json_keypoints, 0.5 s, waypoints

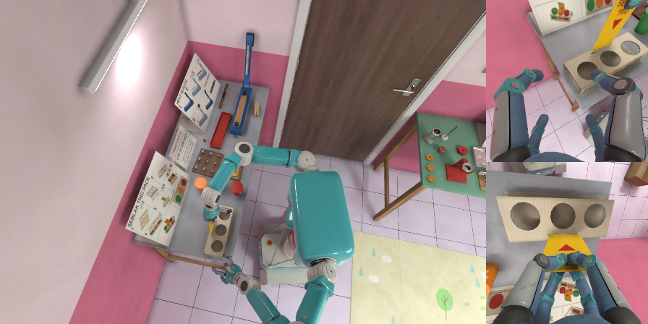R 532 -25 172, 6 20 -98, 83 53 16, 2, tips 0 -7 122, 7 0 123, 0 8 122, -7 0 123. L 473 202 149, 55 -49 -67, -13 -85 51, 90, tips 0 52 123, 51 0 123, 0 -52 123, -52 0 123. Base. Camera 398 407 1625, -2 -46 -89, -100 3 1
{"right": {"points": [524.2, -48.5, 289.6, 522.7, -30.5, 170.5, 540.8, -19.0, 174.0], "thumb": [0.0, -7.2, 122.5], "index": [7.1, 0.0, 122.7], "middle": [0.0, 7.8, 122.1], "ring": [-7.2, 0.0, 122.8]}, "left": {"points": [407.4, 261.3, 229.5, 465.9, 155.4, 176.7, 480.6, 248.7, 120.3], "thumb": [0.0, 51.6, 123.4], "index": [51.2, 0.0, 123.4], "middle": [0.0, -51.9, 123.4], "ring": [-51.6, 0.0, 123.0]}, "base": [0.0, 0.0, 0.000]}

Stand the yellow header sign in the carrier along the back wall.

{"right": {"points": [527.4, -48.4, 281.7, 525.4, -30.0, 162.7, 542.1, -19.5, 165.7], "thumb": [0.0, 8.7, 111.9], "index": [-15.9, -3.0, 105.7], "middle": [0.0, -12.6, 106.9], "ring": [15.8, -3.0, 107.8]}, "left": {"points": [406.5, 262.0, 229.2, 465.1, 156.0, 176.4, 479.7, 249.8, 120.0], "index": [51.5, 0.0, 123.3], "middle": [0.0, -52.5, 123.3], "ring": [-52.0, 0.0, 123.6]}, "base": [1.1, 0.0, 0.000]}
